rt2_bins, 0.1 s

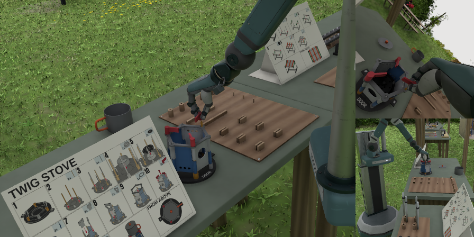R 334 473 153, 5 7 -100, 52 85 8, 3, tips 15 38 124, 20 56 125, 4 55 125. Base. Camera -719 353 737, 86 15 -49, 12 -99 -10

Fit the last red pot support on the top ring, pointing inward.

0 128 129 126 128 128 128 255 128 128 128 128 128 128 128 128 128 128 128 128
